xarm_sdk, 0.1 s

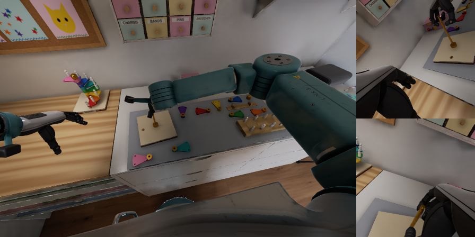R 504 25 146, 10 34 -93, 96 -26 1, 23, tips 17 20 106, 17 74 107, 7 43 74. L 416 303 171, 0 0 -100, -91 42 0, 96, tips 15 12 123, 21 -106 124, 4 -106 125. Base. Head -12 52. Camera 131 -16 537, 60 -13 -79, -21 -98 0
right.set_servo_cartesian([504.0, 25.0, 145.9, 179.4, -21.1, 74.9])
right.set_gripper_position(204)
right.move_thumb(16.8, 20.4, 106.4)
right.move_index(16.7, 73.5, 107.4)
right.move_middle(6.5, 43.4, 73.9)
left.set_servo_cartesian([415.8, 303.1, 171.0, 179.8, 0.1, -114.8])
left.set_gripper_position(850)
left.move_thumb(15.2, 12.0, 123.1)
left.move_index(21.2, -105.7, 124.2)
left.move_middle(4.1, -106.2, 125.3)
base.move(0.0, 0.0, 0.0)
head.move(-12.0, 51.9)

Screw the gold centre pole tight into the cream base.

right.set_servo_cartesian([502.2, 27.0, 119.1, 177.8, -26.5, 99.1])
right.set_gripper_position(206)
right.move_thumb(16.6, 20.3, 106.8)
right.move_index(16.7, 74.0, 107.2)
right.move_middle(5.8, 44.2, 73.3)
left.set_servo_cartesian([415.8, 303.5, 171.2, 179.8, 0.1, -114.8])
base.move(-0.1, -0.1, 0.0)
head.move(-11.9, 51.9)
